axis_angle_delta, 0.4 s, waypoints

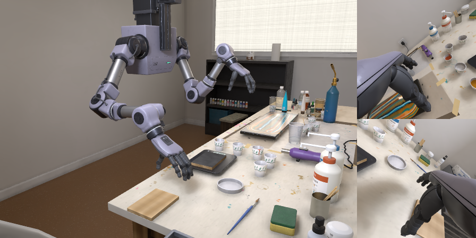R 514 -525 77, 2 1 -100, 100 1 2, 96, tips 15 -20 119, 27 113 120, 5 114 121, -17 114 117, -41 109 98. L 509 96 288, 0 0 -100, -100 0 0, 96, tips 15 12 123, 26 -105 124, 5 -106 125, -16 -106 122, -40 -102 103. Base. Camera 1033 -1274 510, -53 81 -26, 83 55 -1

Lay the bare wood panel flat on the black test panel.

right position: -0.2 -11.3 -0.9; rotation: -0.11 -0.27 -0.96 0.9; thumb: 0.0 0.0 0.0; index: 0.0 0.0 0.0; middle: 0.0 0.0 0.0; ring: 0.0 0.0 0.0; little: 0.0 0.0 0.1
left position: 0.0 0.0 0.0; rotation: 0.95 -0.16 0.26 0.1
